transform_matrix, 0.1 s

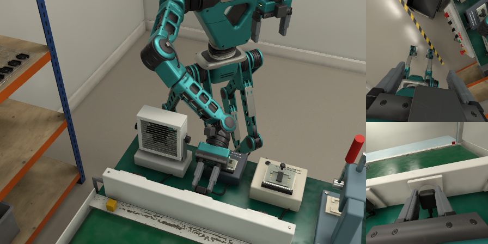R 621 -396 832, 67 -67 -32, -71 -71 0, 35. L 345 -37 1094, 0 0 -100, 0 -100 0, 94. Camera 1281 -762 1741, -68 31 -66, 41 91 1
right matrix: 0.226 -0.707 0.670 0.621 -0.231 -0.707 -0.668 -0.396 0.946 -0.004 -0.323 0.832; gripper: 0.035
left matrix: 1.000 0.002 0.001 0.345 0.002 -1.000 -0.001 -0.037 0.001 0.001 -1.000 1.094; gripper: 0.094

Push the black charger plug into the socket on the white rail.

right matrix: 0.211 -0.714 0.668 0.627 -0.223 -0.700 -0.679 -0.401 0.952 -0.006 -0.306 0.832; gripper: 0.024
left matrix: 1.000 0.002 0.000 0.345 0.002 -1.000 -0.001 -0.037 0.000 0.001 -1.000 1.094
